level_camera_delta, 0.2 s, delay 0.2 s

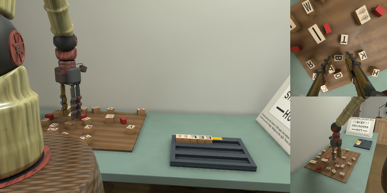R -295 311 972, 0 100 -1, 87 0 -50, 44. Base. Camera 386, 0 25 97, 100 0 0

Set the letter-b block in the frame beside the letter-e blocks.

R502501501500500500500 B500500500
